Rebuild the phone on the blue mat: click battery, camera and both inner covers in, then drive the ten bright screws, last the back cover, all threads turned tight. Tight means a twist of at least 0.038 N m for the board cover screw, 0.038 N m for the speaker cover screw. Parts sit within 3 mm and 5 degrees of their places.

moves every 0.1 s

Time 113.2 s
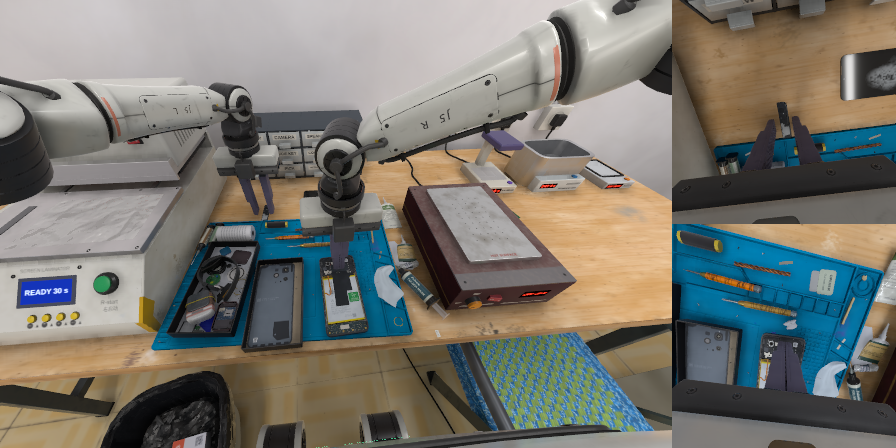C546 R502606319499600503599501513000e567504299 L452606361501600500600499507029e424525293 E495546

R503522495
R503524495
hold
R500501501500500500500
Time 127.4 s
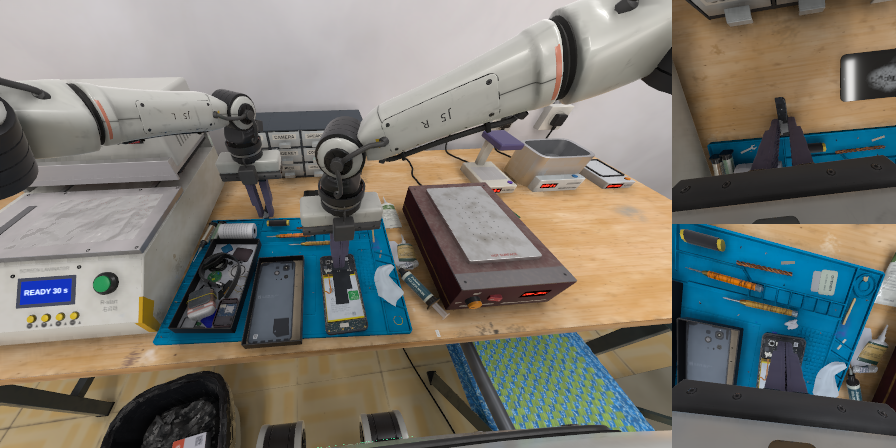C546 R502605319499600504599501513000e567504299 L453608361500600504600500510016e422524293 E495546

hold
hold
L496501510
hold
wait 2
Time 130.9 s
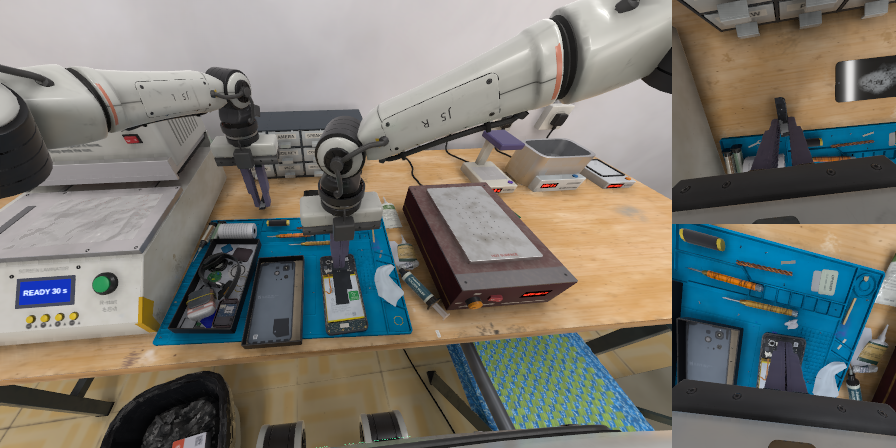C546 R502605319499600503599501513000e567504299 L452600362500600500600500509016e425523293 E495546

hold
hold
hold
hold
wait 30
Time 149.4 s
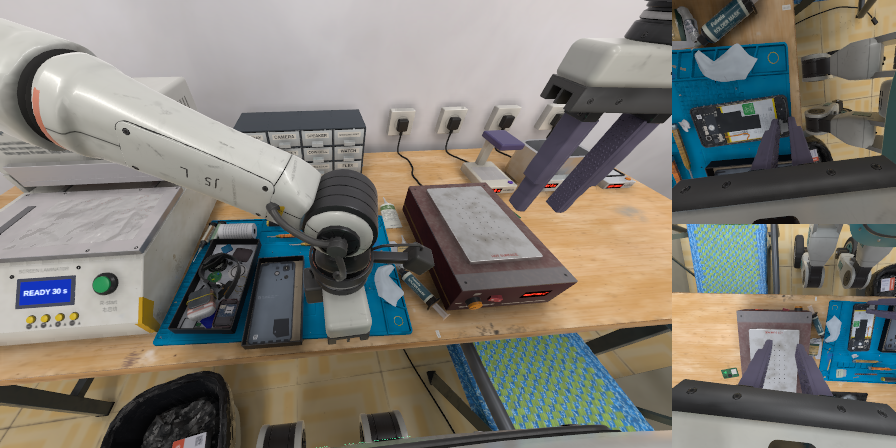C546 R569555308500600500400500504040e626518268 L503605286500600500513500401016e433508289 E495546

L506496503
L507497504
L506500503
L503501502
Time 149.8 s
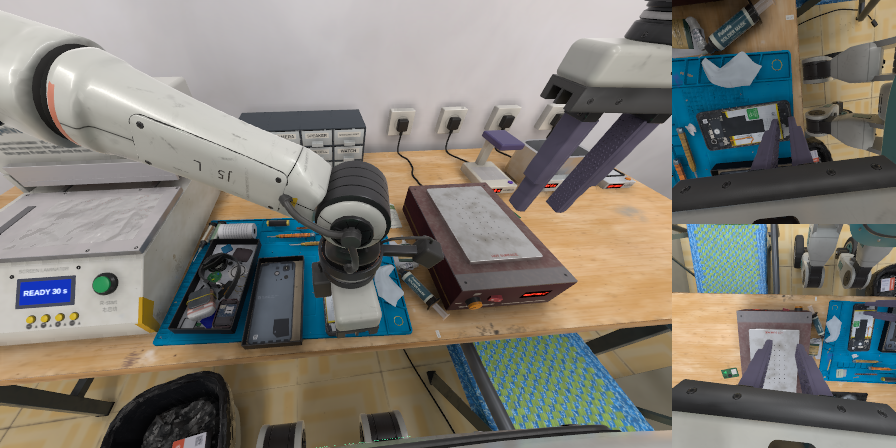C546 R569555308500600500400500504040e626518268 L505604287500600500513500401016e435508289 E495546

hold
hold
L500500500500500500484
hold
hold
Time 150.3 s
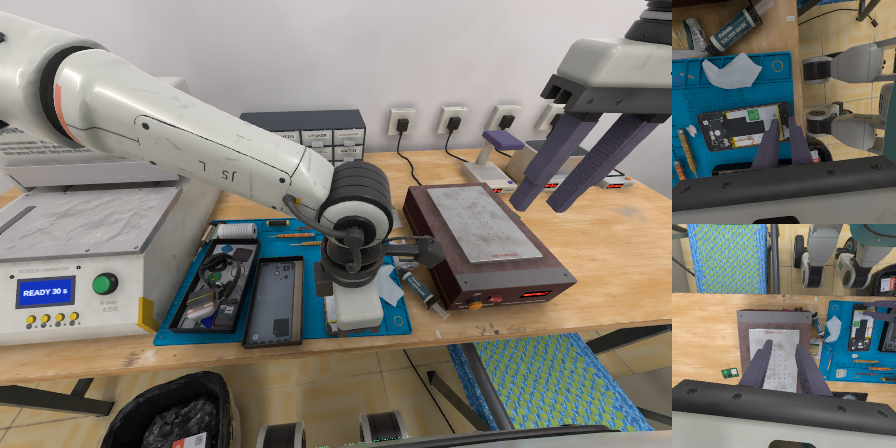C546 R569555308500600500400500504040e626518268 L506604287500600500513500401012e436508289 E495546

hold
hold
hold
L500501500
L500503500
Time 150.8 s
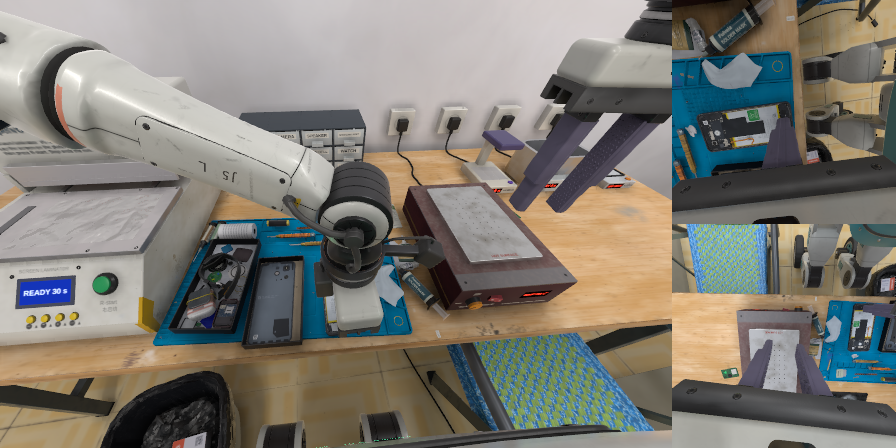C546 R569555308500600500400500504040e626518268 L506604287500600500513500401000e436508290 E495546

L500504500
L500504500
hold
hold
L499505499
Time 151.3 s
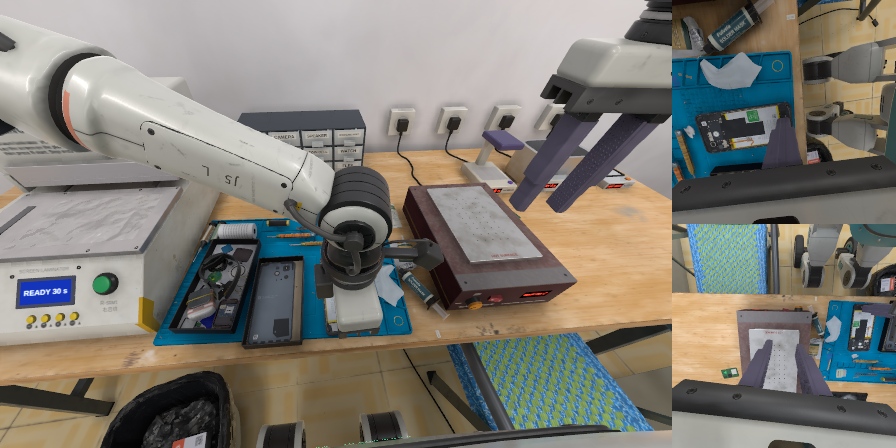C546 R569555308500600500400500504040e626518268 L506605287500600500513500401000e436509290 E495546

L499509499
L498512498
R500501501 L498515498
L497517497
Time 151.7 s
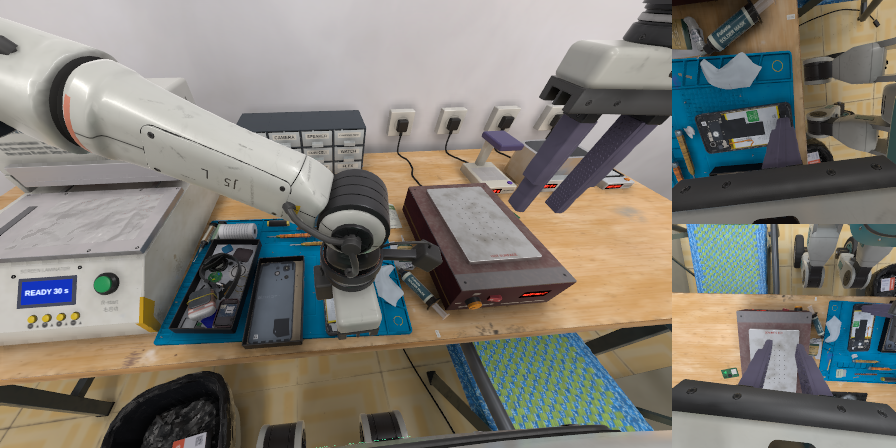C546 R569555309500600500400500504040e626518269 L506606288501600501513500401000e436509290 E495546

L497519497
L497520497
hold
L497521497498500503500
L497521497498500504500
R500501502 L500501501500500500510
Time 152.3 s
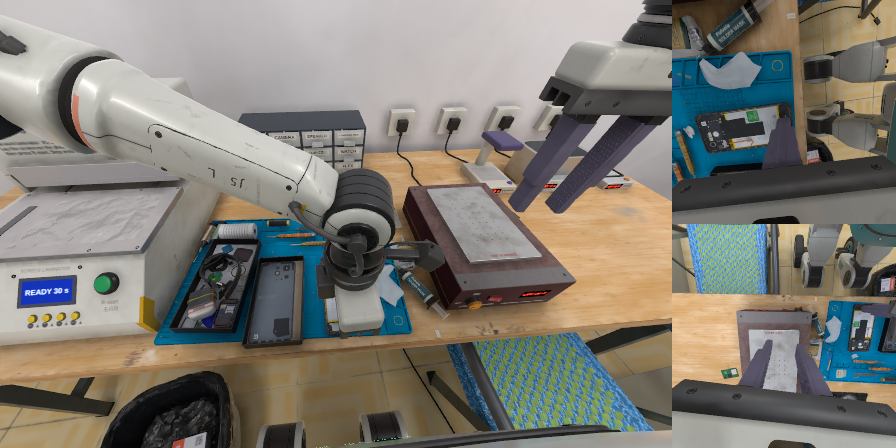C546 R569555309500600500400500504040e626518269 L506606288499600500513500401000e437509291 E495546

L500501501500500499505
hold
L500501499
hold
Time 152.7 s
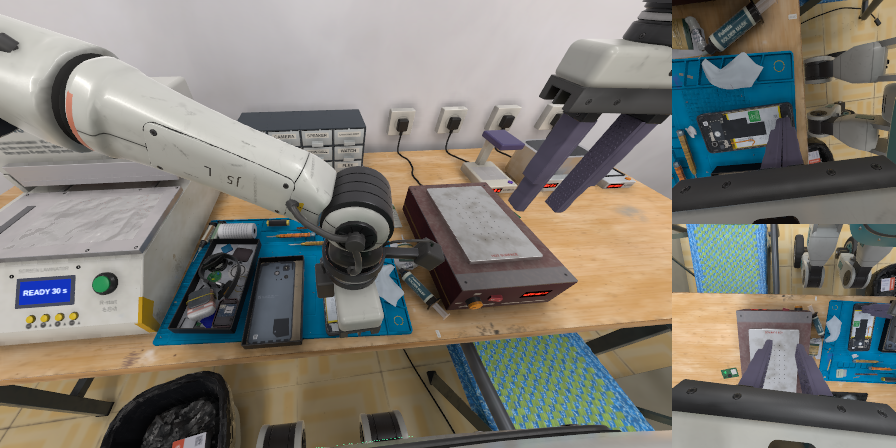C546 R569555309500600500400500504040e625518268 L506605288500600501513501401000e436509290 E495546

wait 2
L500499499
L500495499
L500491500
L500493500
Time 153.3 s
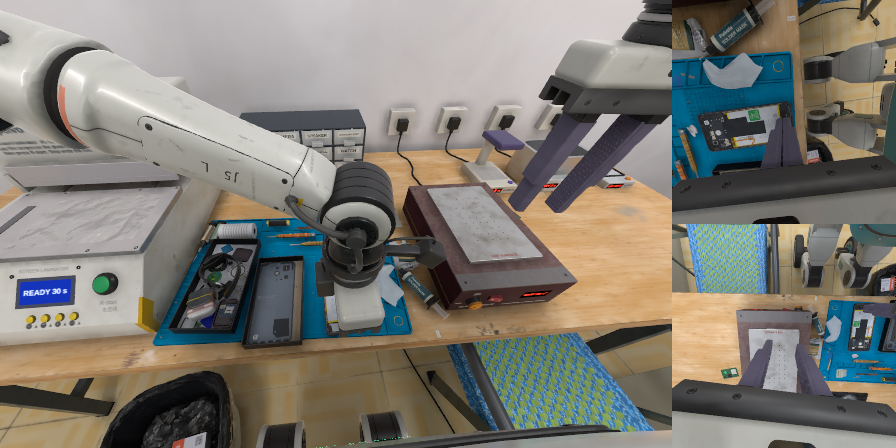C546 R569555309500600500400500504040e625518268 L506604288500600500513500401000e436508289 E495546

hold
hold
L500500500
R500497500e500496500 L500496500e499495500
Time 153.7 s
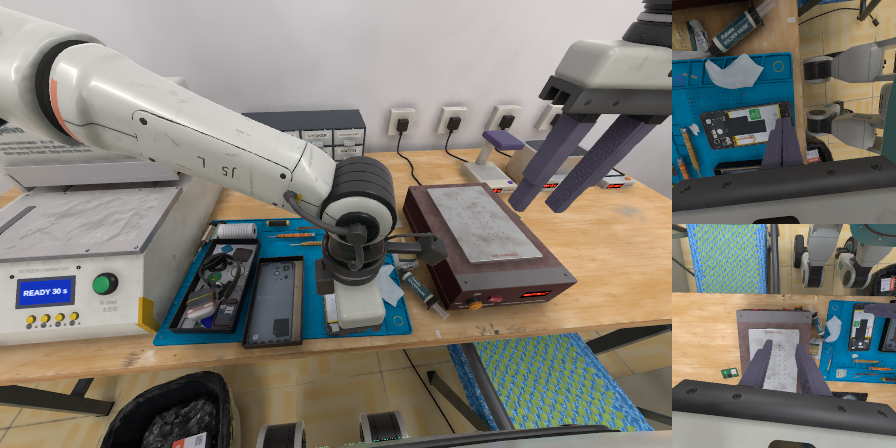C546 R569555309500600500400500504040e626518268 L506603288500600500513500401000e436508289 E495546

R500489500e500489500 L500489500e499488500
R500481499e500482500 L500481500e499482500
R500476499e500478500 L500476500e499478499
R500475500e499477501 L500475500e499477499
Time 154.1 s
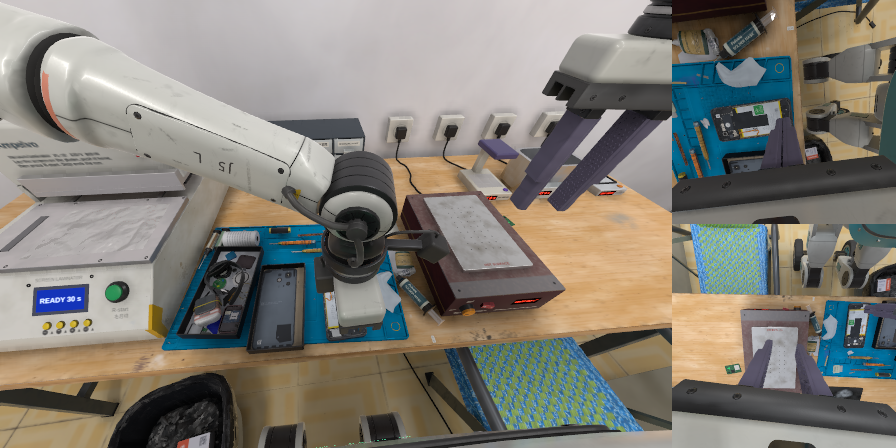C546 R569554308500600500400500504040e625517268 L506602288500600500513500401000e435507289 E495546

R500478500e499479501 L500478500e499479500
R500484500e501481500 L500484500e500481501
R500492500e502487499 L500492500e501487501
hold
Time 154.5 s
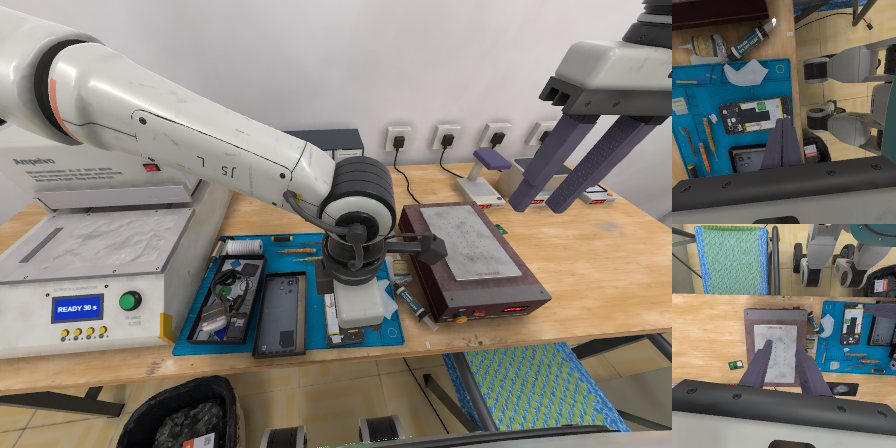C546 R569555308500600500400500504040e626518268 L506603288500600500513500401000e436508289 E495546

hold
hold
hold
L489499522500501500514
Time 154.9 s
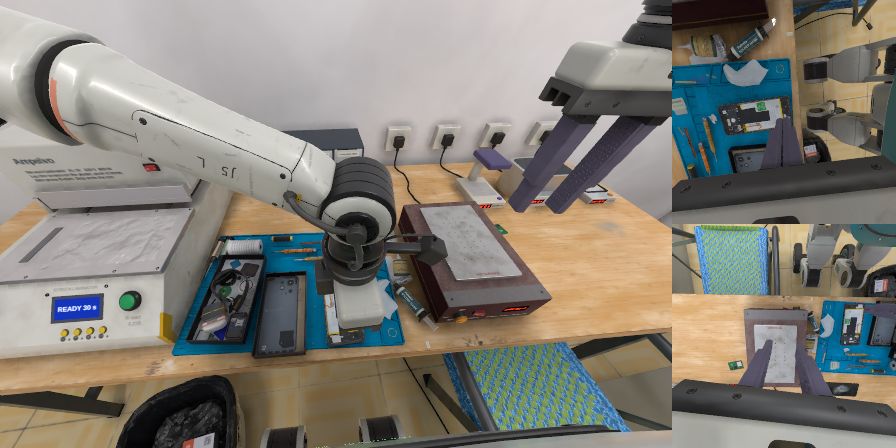C546 R569555308500600500400500504040e626518268 L505603289500600500512500401000e436508289 E495546

L478500544500502499500
L472501552500502499500
L472500552500502500500
L474499552500502501500
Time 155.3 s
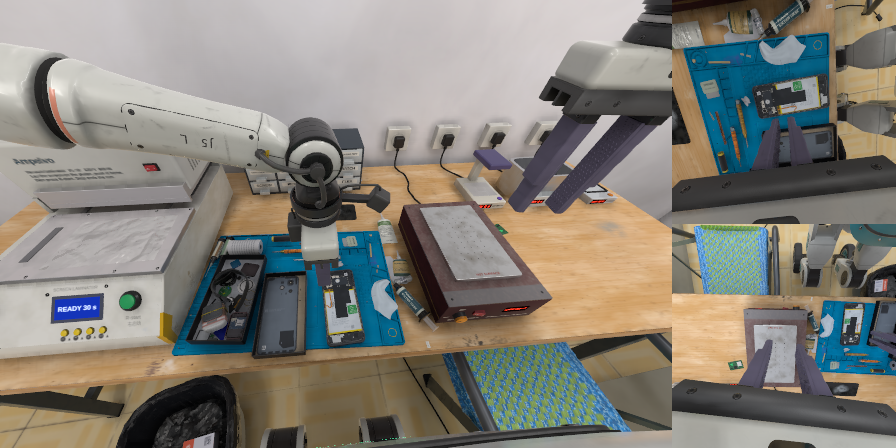C546 R569555308500600500400500504040e626518268 L493603311501600500509500400014e425513290 E495546

L474501551500502501500
L475506548501502500500e494510502
L478511543501502500500
L486519528
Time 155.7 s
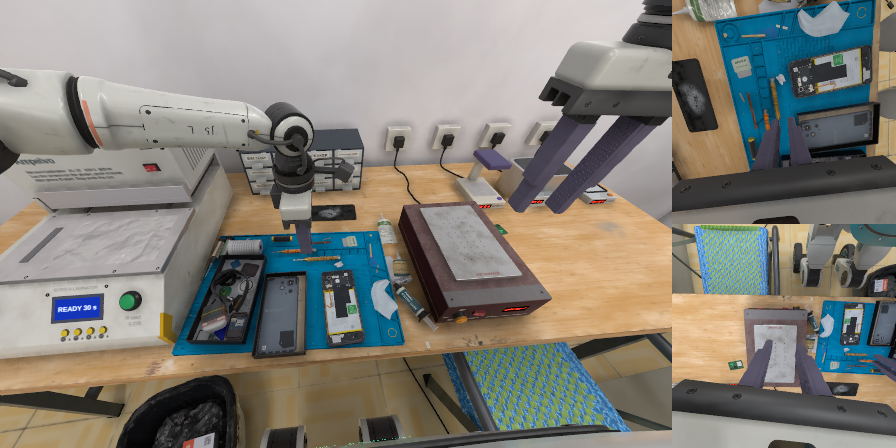C546 R569555308500600500400500504040e626518268 L484605330501600499507499400014e422519291 E495546

L494526512
L499526503
L501522500
L500515500
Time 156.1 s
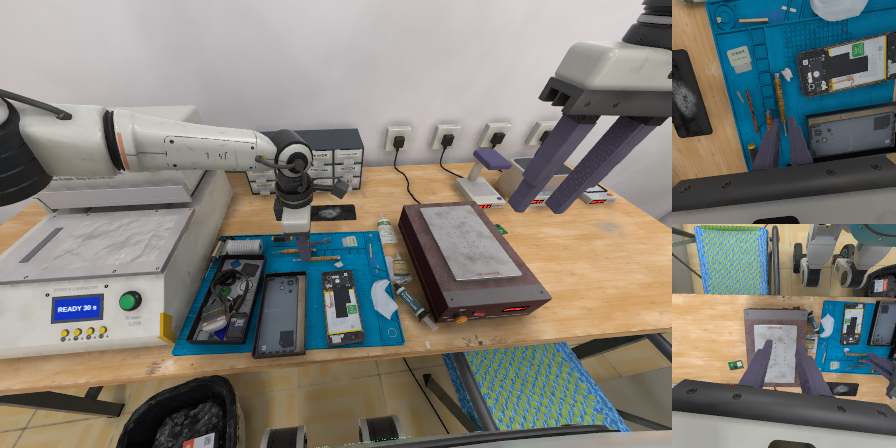C546 R569555308500600500400500504040e626518268 L482617333500600500507500400014e423525293 E495546

L500509500
hold
hold
hold
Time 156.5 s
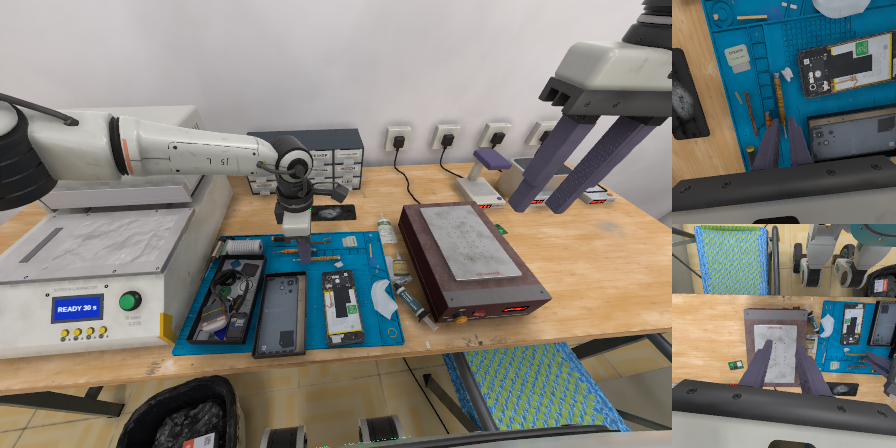C546 R569555308500600500400500504040e626518268 L482618333500600500507500400014e423527293 E495546

L505501500
L509502501
L509502501
L506502500
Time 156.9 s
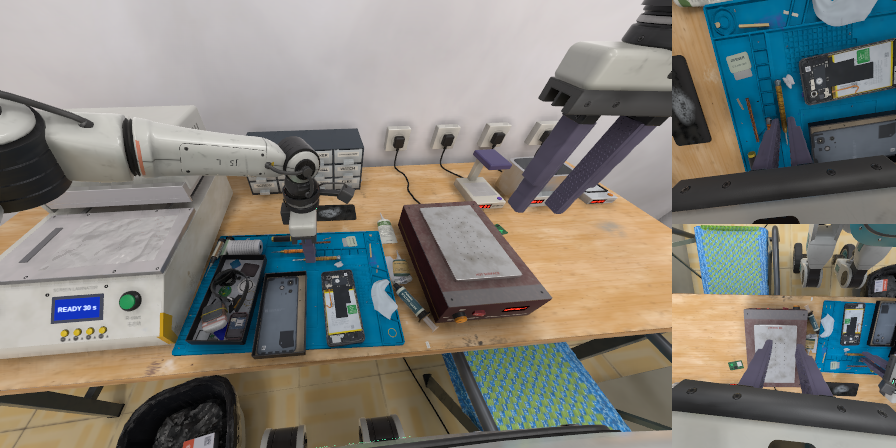C546 R569555308500600500400500504040e626518268 L485619333500600500507500400014e425527294 E495546

L503505500
L500507500
L500507500
L500505500500500500486
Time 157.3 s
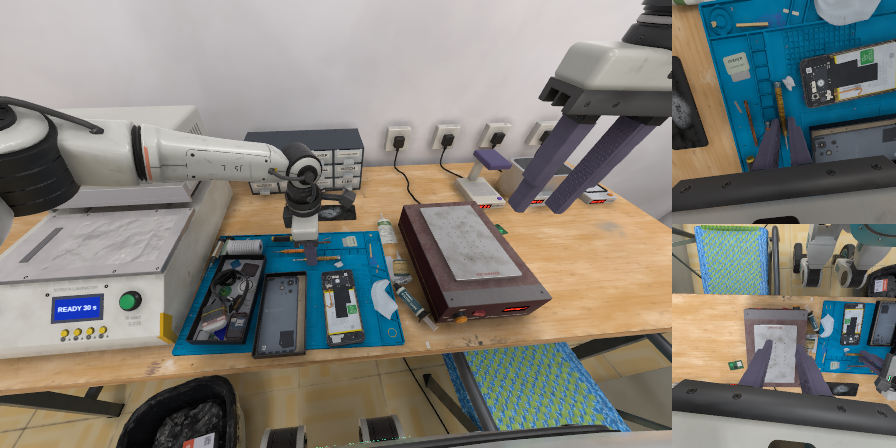C546 R569555308500600500400500504040e626518268 L485622333500600500507500400014e426529294 E495546

hold
hold
hold
L500498500
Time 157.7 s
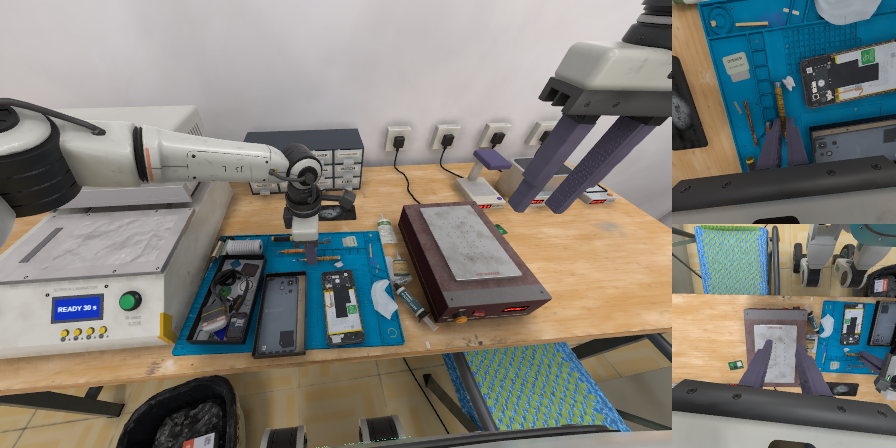C546 R569555308500600500400500504040e626518268 L485622333500600500507500400008e426529294 E495546

L500487500
L501472499500500498500
L506460493500501490500
R496499501 L512453486499501481500
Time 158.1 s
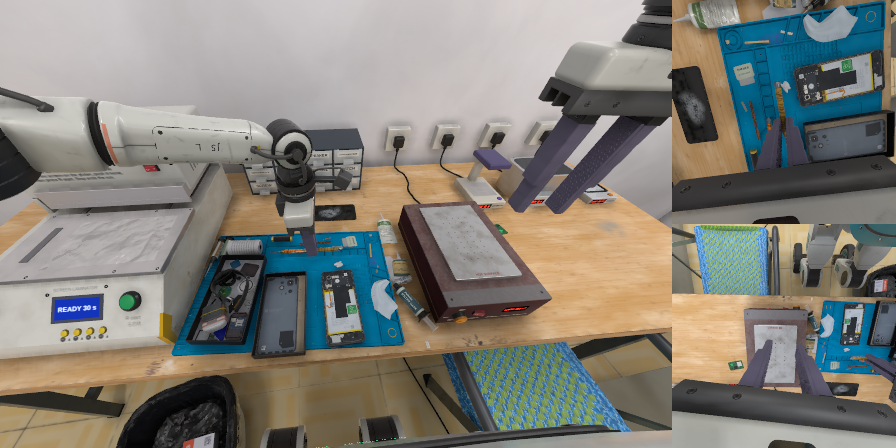C546 R569555308500600500400500504040e625518268 L487608331511599500506500400008e421524292 E495546

R476495504 L516447482499501475500e454491481
R456492507 L519444480499502471500e452499478
R446491509 L520443478499503468500e452509476
R445491509 L521442476498503466500
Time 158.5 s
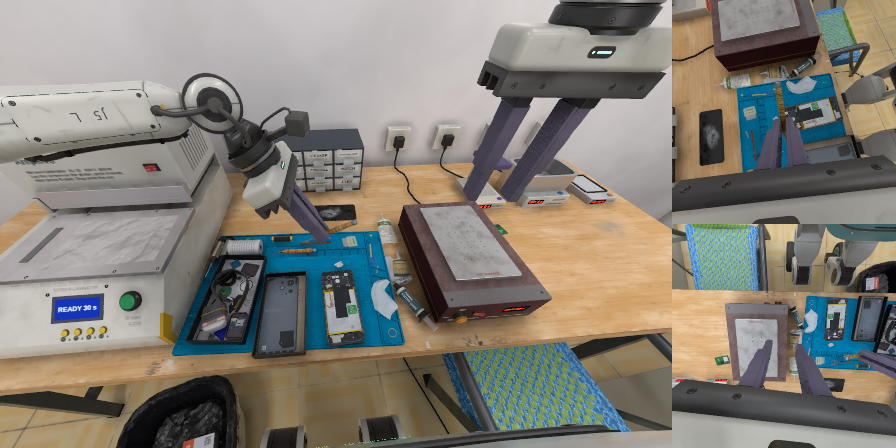C546 R553552311500600500400500504040e616511278 L495587323547588499503498400008e400523282 E495546

R445491508 L522442474498502464500
R446490508e457481523 L522443473499502462500
R446490509e455481519 L522447471500502460500
R448491509 L521453471500502459500
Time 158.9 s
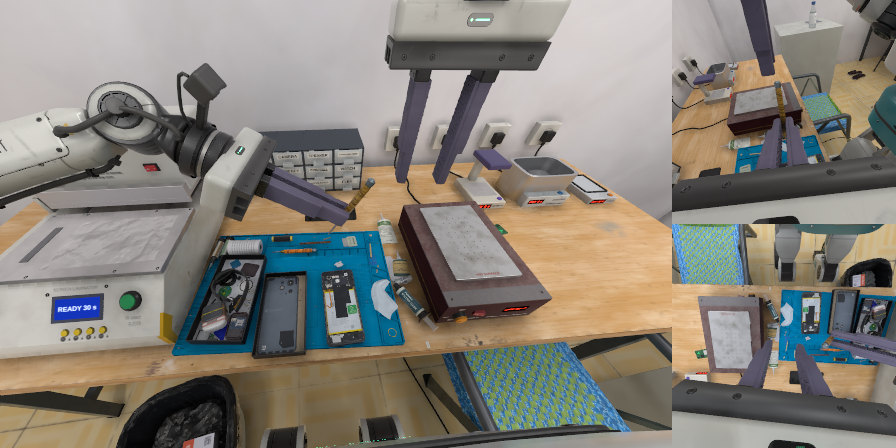C546 R526547315500600500400500504040e596502289 L505559309590543497498498400008e384537271 E495546

R454493508 L517465475500501462500
R462494506 L513477480500501468500
R474495504 L509487486500500477500
R485497502 L505493491500500486500
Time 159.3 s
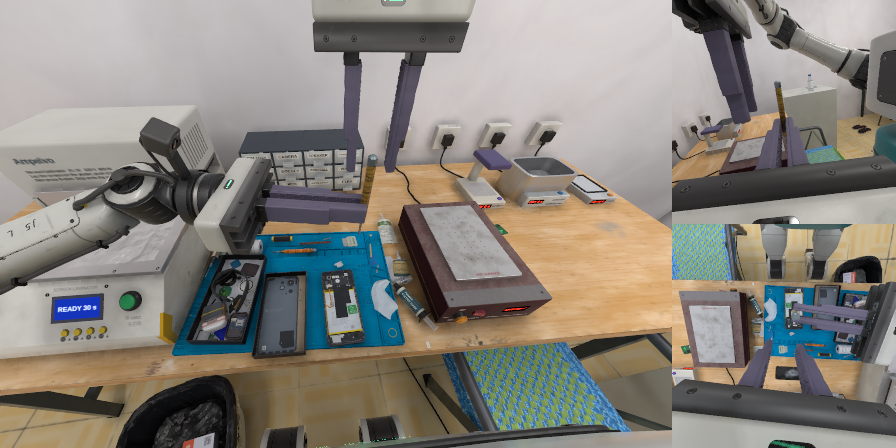C546 R512545317500600500400500504040e580499293 L510550301600503497497500400008e381559263 E495546

R494499501 L503497496500500494500
L501500499500500498500
hold
hold
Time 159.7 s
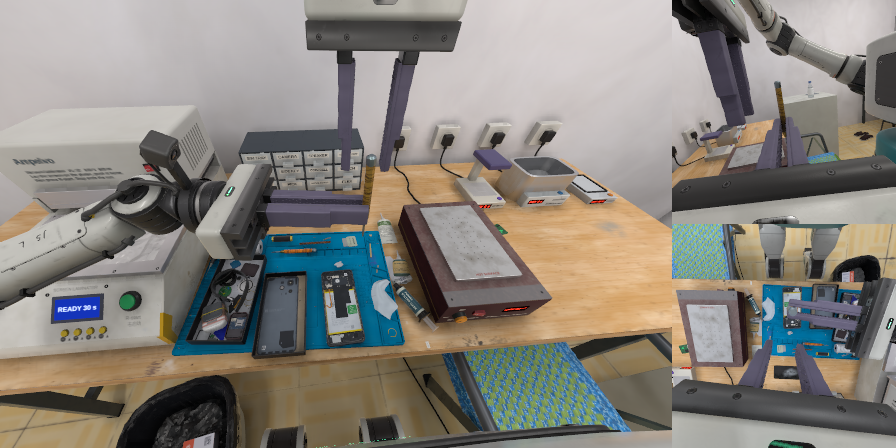C546 R510545317500600500400500504040e579499293 L510550301600499497497500400008e381563262 E495546

R500500485
R499501470e508493493 L501501500
R499501466
R499501471
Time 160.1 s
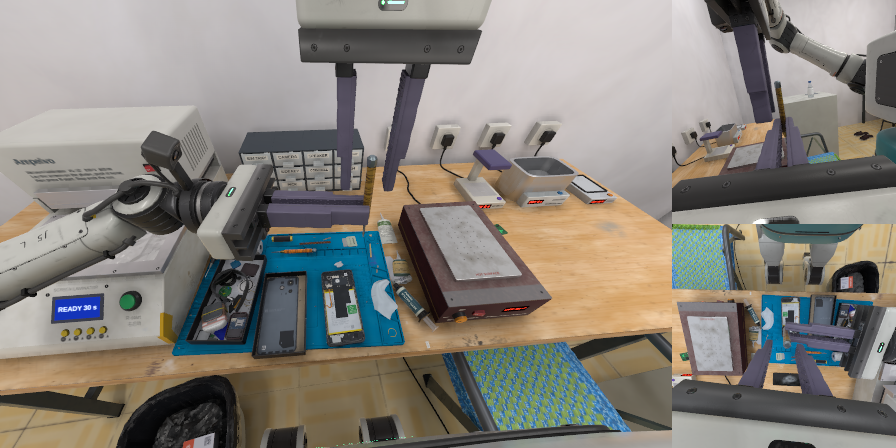C546 R510545306500600501400500504040e581496291 L511550301600499496496500400008e381563262 E495546

R499501480
R499500488499500500460
R500500494
hold
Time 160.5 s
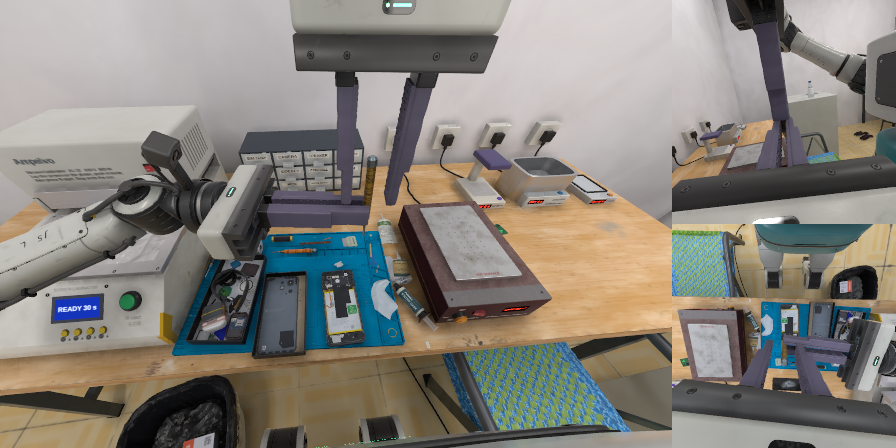C546 R510546301500600500400500504028e582496290 L511550301600499497497500400008e381563262 E495546

hold
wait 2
L500500500500500500516
hold
hold
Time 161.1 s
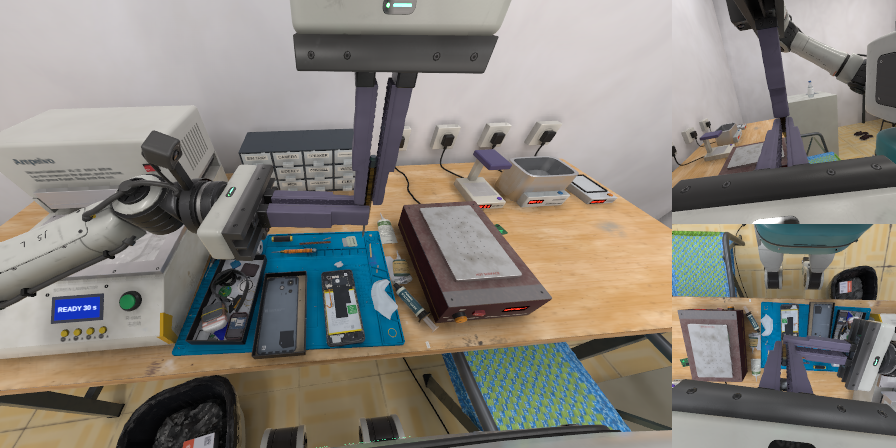C546 R510546301500600500400500504009e583496290 L511550301600500497497500400014e381563262 E495546

hold
hold
hold
L497500500
L481500501
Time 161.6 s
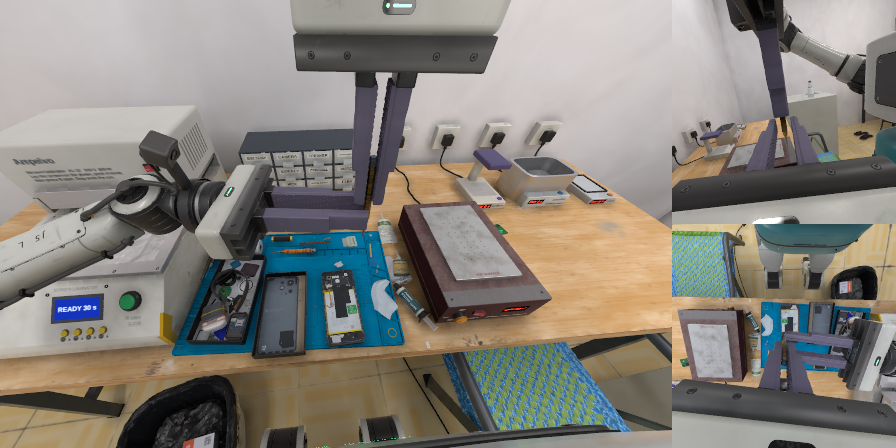C546 R510546301500600500400500504009e582496290 L509550301600500496496500400024e381563262 E495546

L464500502e482496475
L455498502500497500500e477490466
R499503501500503499500 L452495501500493500500
R498519506500522499500 L448492500500488500500
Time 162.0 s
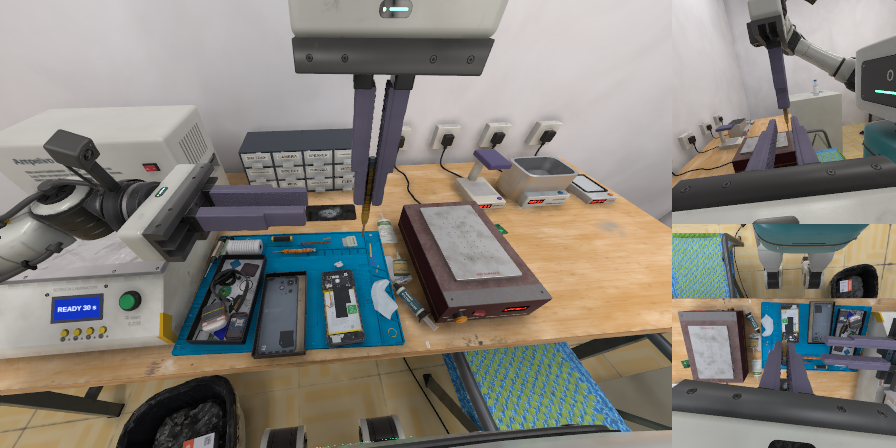C546 R510547302500600500401500510009e582496290 L489548301600500505505500400024e372559247 E495546

R495537512501542500500e500501501 L443490500500483499500
R495545514501550500500e500501501 L441490500500481499500
R495545513500552501500e497503503 L441489500500481500500
R495545514500552501500e495504505 L441489500500481500500
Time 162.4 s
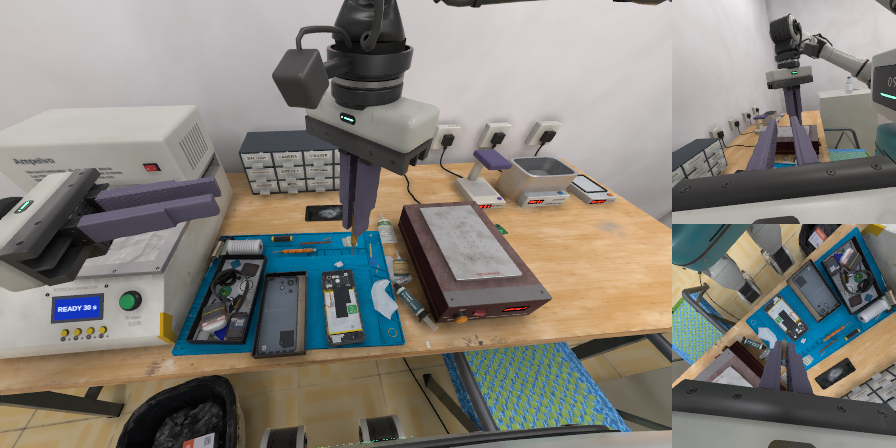C546 R508567308500600499435501576009e581497292 L463544301594500533533500406024e364540216 E495546

R496546514500552500500e492504505 L441489500500481500500e512447440
R495546514501552500500e489505506 L439489500500481500500
R495545514501550500500e488506507 L438489500500481499500
R496541511501542501500e488506507 L438489500500481499500
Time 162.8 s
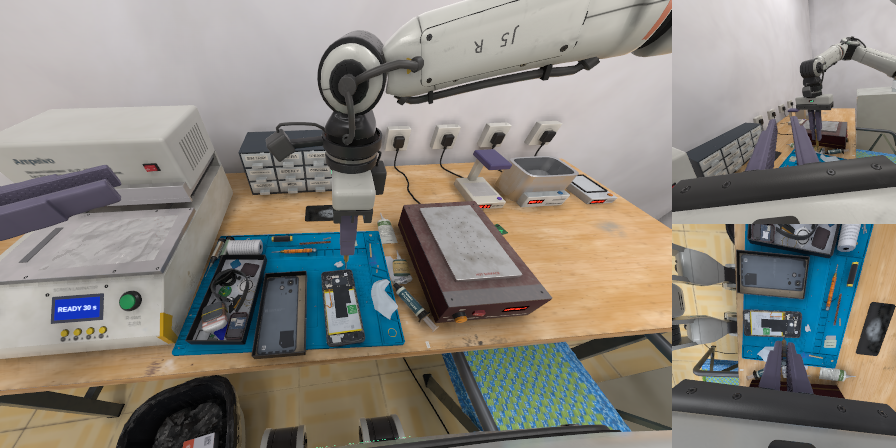C546 R506587314501600499506501600009e576499295 L436539301581500559559500419024e372520191 E495546

R497538508501531501500 L439489500501481500500
R499530504500517500500 L445491500501483500500
R500522502 L454492500500486499500
R500515501 L468495500500490500500
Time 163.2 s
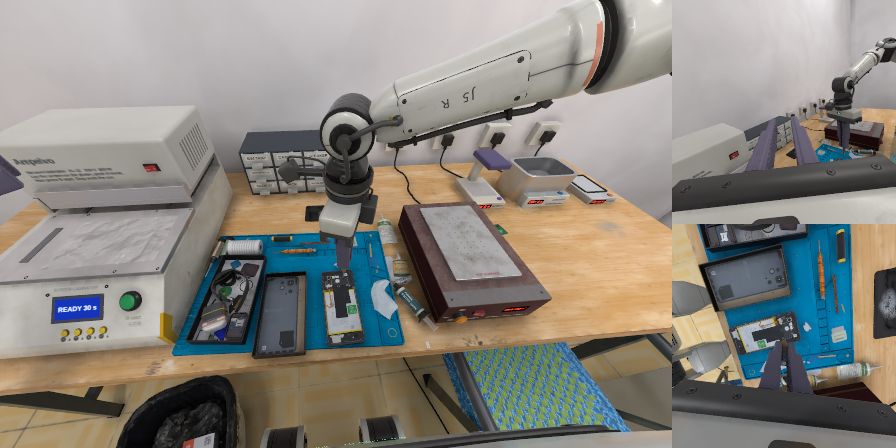C546 R505600315500600499527501596009e572503298 L414535300564499577577500436024e381515178 E495546

R500509500 L481497499500494500500
L491499500500497500500
hold
R500500500
hold
R500501500
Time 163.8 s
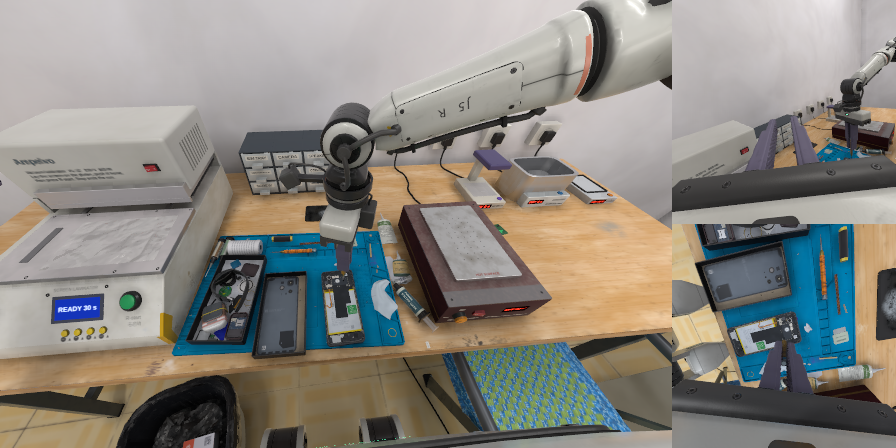C546 R505601315500600499527500596009e572505298 L410535300561499579579500439024e382515176 E495546

R500504501
R500508502
R500508502
R500505500
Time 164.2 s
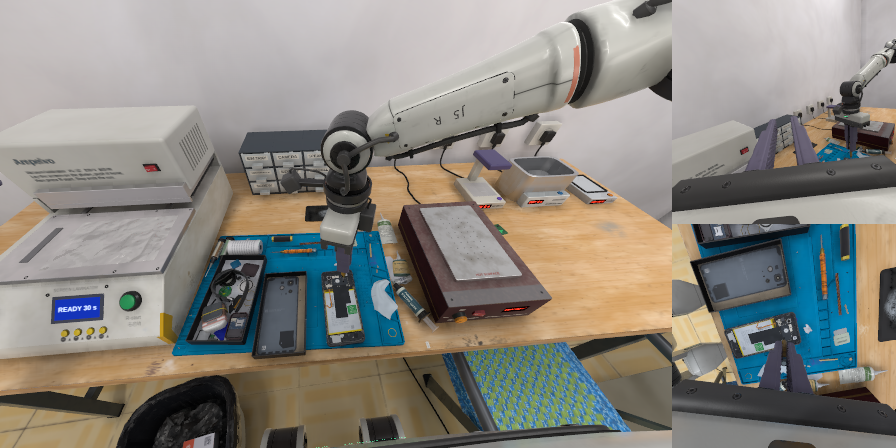C546 R505604316500600499527501596009e571506299 L410535300561499579579500439024e382515176 E495546

R501503499
hold
R501502500500500500500 L500500500
hold
hold
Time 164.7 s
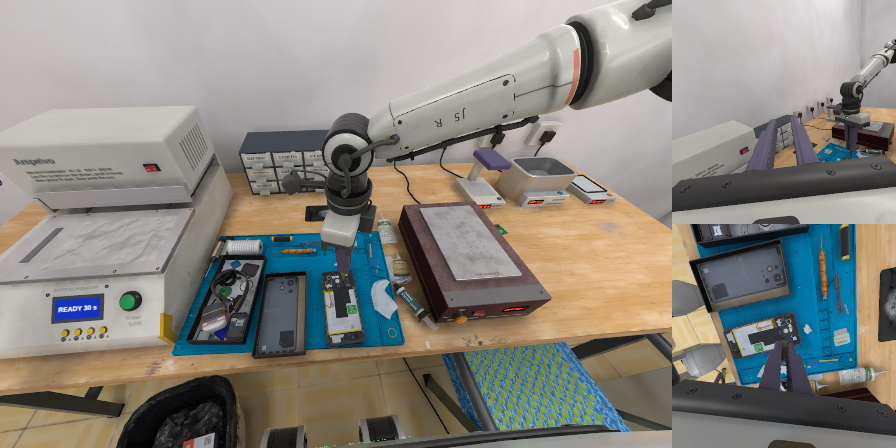C546 R505604316500600500527500596009e572506299 L410535300561499579579500439024e382515176 E495546

R500501500500494500500
R501497501500488500500
R505489504500490500500
R511483510500495500500
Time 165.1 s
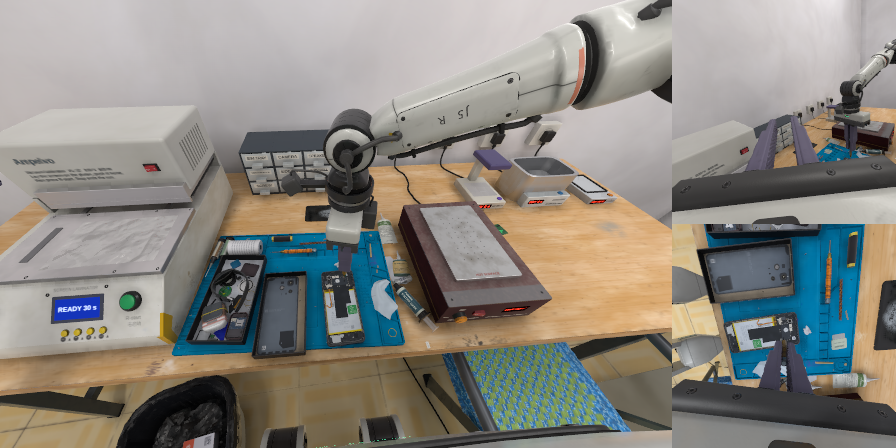C546 R506602317500600500516500599009e573506299 L410535300561499579579500439024e382514176 E495546

R521487522500500500500
R528496530500503500500e518503497
R524506524500503500500
R514510514500502500500
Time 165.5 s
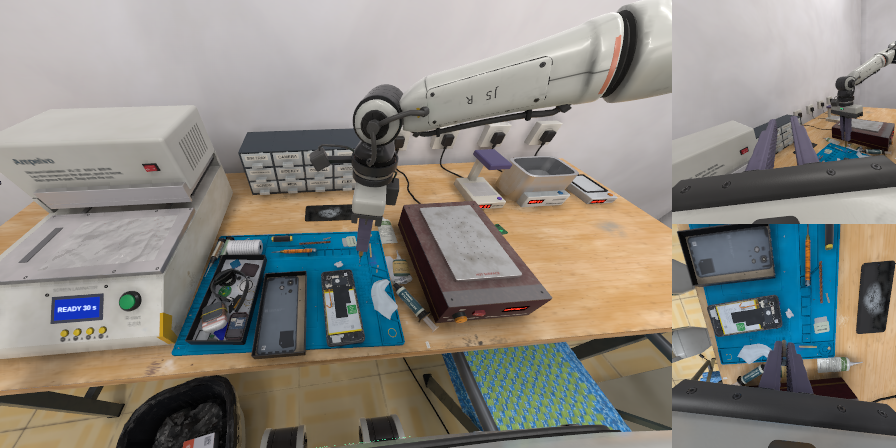C546 R516600327499600500517500598009e581507298 L410535300561499579579500439024e382514176 E495546

R506509506
R501506502 L500500500
hold
hold
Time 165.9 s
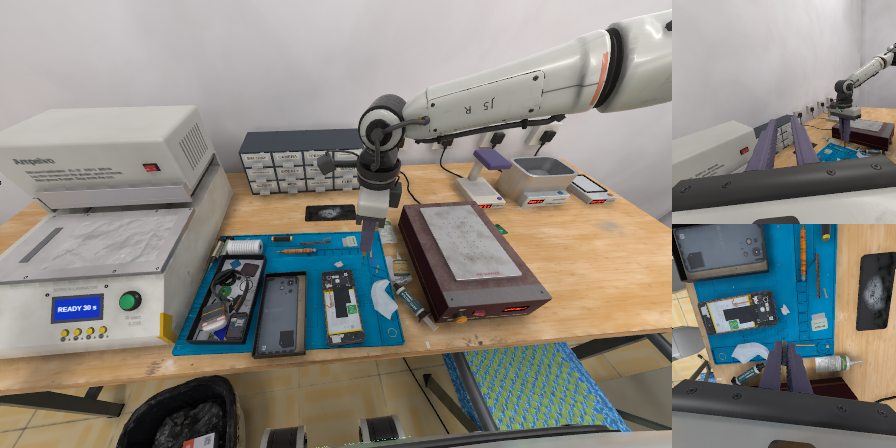C546 R517602328500600500518500598009e581509298 L410535300561499579579500439024e382514176 E495546

hold
R497504500
R495507501
R496506501
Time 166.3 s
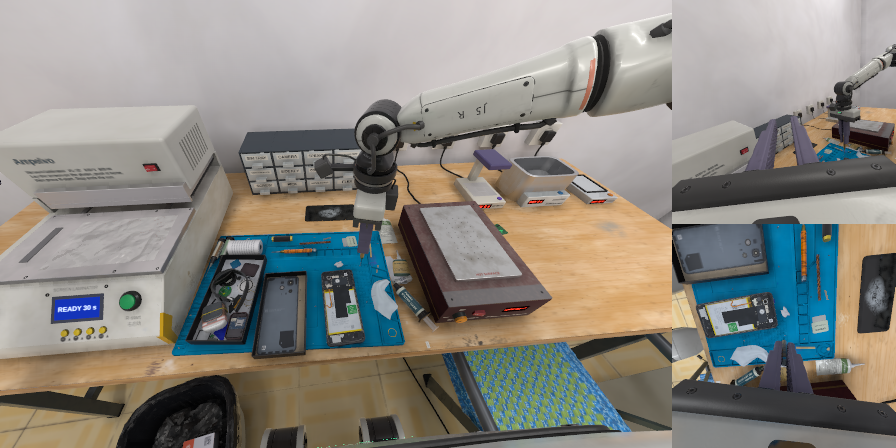C546 R516604329500600500518500598009e580510299 L410535300561499579579500439024e382514176 E495546

R499503501
R500502500
hold
hold
hold
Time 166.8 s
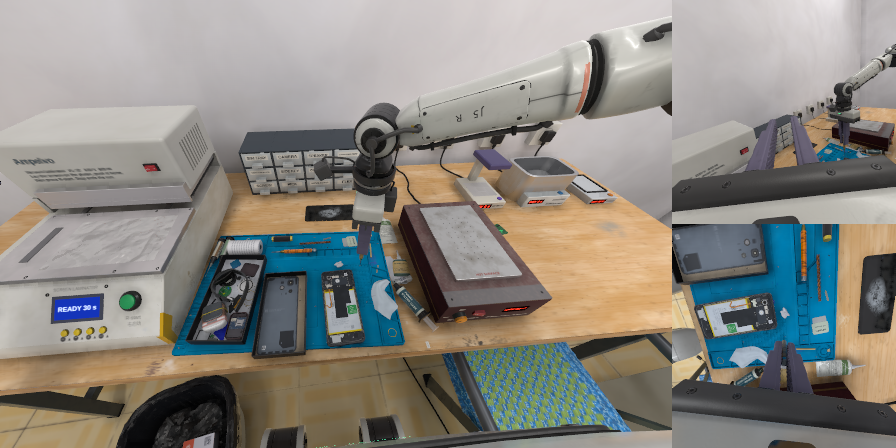C546 R516605329500600500518500598009e580510299 L410535300561499579579500439024e382514176 E495546

R500497500
R500493500
R500493501
R500495501
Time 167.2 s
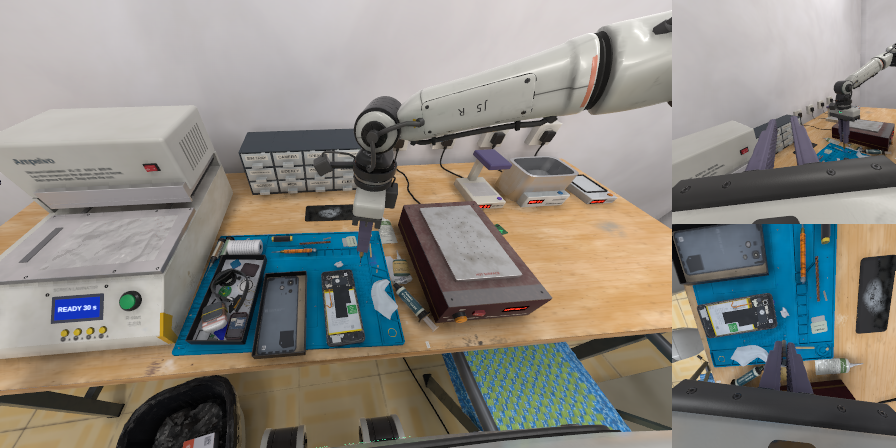C546 R516603329500600500518500598009e580509299 L410535300561499579579500439024e382514176 E495546

R500497500
hold
hold
hold
R500504500
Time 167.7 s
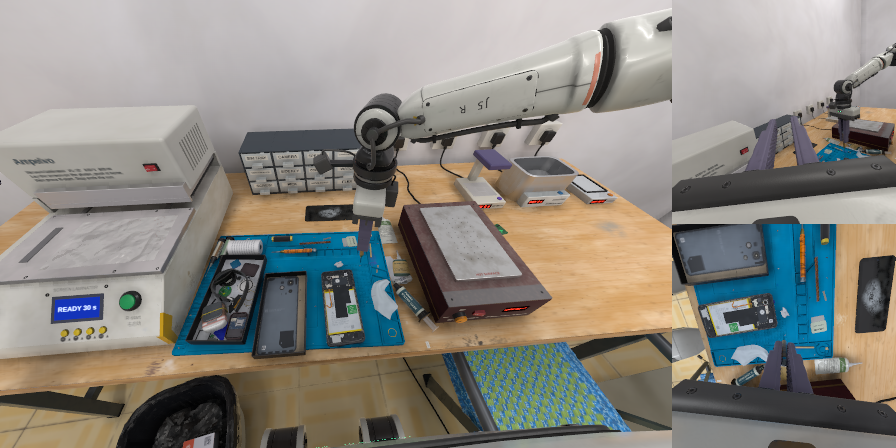C546 R516602329500600500518500598009e580509299 L410535300561499579579500439024e382514176 E495546

R500508499
R501507500
R501504500
hold
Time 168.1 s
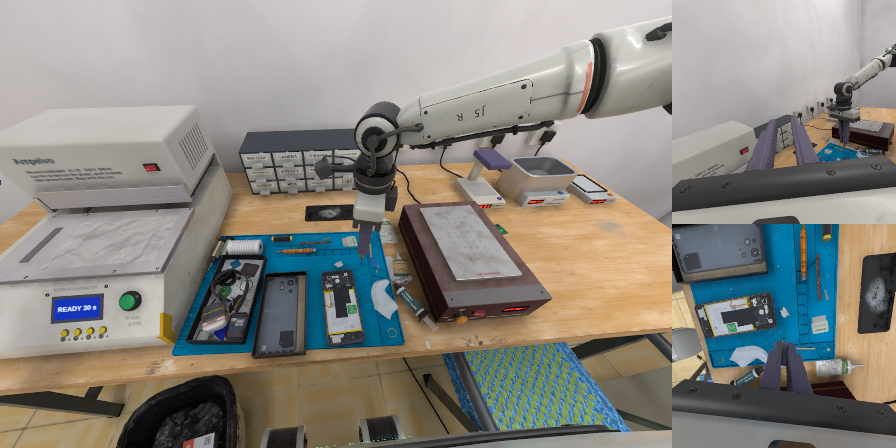C546 R516605329500600500518500598009e580510299 L410535300561499579579500439024e382514176 E495546

R500501500
hold
hold
R500496500
R500493500
